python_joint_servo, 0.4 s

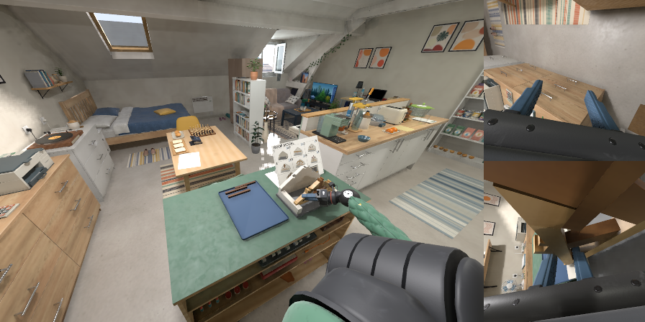R joints -40 38 45 106 -71 52 -6, 451 -726 961, 83 38 -41, -11 -60 -79, 26. L joints 54 85 -69 137 -131 59 -46, 597 390 1098, 57 -8 -82, -77 28 -57, 70. Torso joints 830. Base. Camera 127 -53 1611, 69 -50 -53, -59 -81 0
right.servo_j([-0.706, 0.656, 0.787, 1.853, -1.245, 0.915, -0.107])
right.gripper.move(0.026)
left.servo_j([0.947, 1.481, -1.199, 2.392, -2.282, 1.025, -0.798])
left.gripper.move(0.070)
torso.move(0.830)
base.move(0.000, 0.000, 0.000)

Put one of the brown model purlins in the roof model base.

right.servo_j([-0.726, 0.647, 0.818, 1.858, -1.230, 0.936, -0.115])
left.servo_j([0.947, 1.482, -1.199, 2.393, -2.282, 1.024, -0.798])
